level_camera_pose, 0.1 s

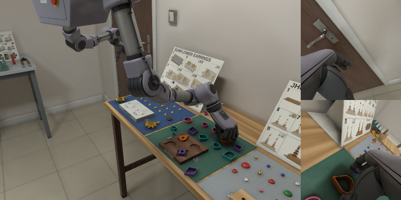R 310 593 815, 0 100 0, 72 0 -69, 28, tips 15 17 124, 23 76 126, 5 43 74, -11 40 66, -27 38 59. L -209 455 1645, 0 100 0, -67 0 -74, 96, tips 15 12 123, 26 -105 124, 5 -106 125, -16 -106 122, -40 -102 103. Base. Camera 614, -1 44 90, 100 3 0
R578648454500600500572500431028t500500500i500500500m500500500r500500500l500500500 L448614661500600500433500426096t500500500i500500500m500500500r500500500l500500500 B500500500

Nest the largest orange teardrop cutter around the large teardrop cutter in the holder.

R578648454500600500572500431022t500505500i499495500
